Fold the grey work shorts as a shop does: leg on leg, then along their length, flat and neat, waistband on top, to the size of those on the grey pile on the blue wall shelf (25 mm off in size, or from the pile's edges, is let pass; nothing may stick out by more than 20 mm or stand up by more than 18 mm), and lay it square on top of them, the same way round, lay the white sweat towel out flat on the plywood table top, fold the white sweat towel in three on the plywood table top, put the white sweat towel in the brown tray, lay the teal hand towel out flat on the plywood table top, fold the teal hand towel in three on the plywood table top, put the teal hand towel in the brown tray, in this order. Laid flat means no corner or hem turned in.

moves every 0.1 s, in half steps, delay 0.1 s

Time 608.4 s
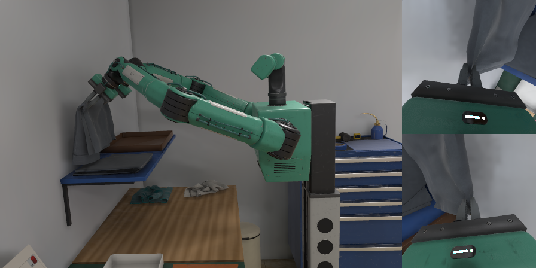C509 R385525667424564506436423504008e492518724 L381525617424564506564576495008e480521547

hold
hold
R502498500 L502498500
R496498501 L496498501
R490500501 L488500503
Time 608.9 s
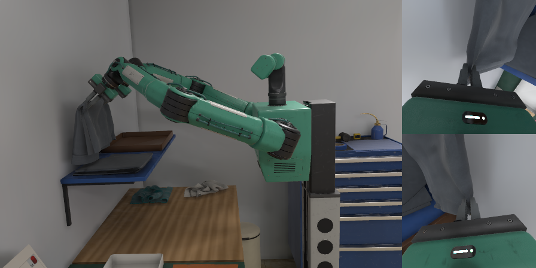C509 R385525667424564506436423504008e492518724 L381525617424564506564576495008e480521547

R482504502 L482502502
R480506502 L480504502
R482506502 L482506502
R488506503 L488508501
R496510501 L496510501
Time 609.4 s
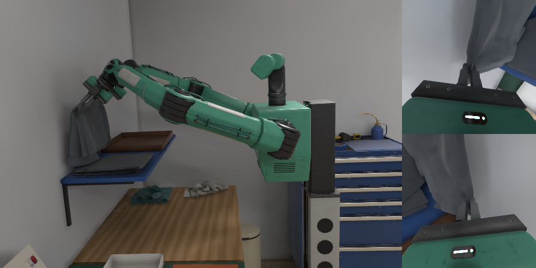C509 R379527667424564506436424504008e490520721 L375527618424565506564576495008e478522550

R502514500 L500512500
R504516500 L504516500
R504518500 L504518500
R504520500500500502500 L506520501502500502500
R506520501 L508518501
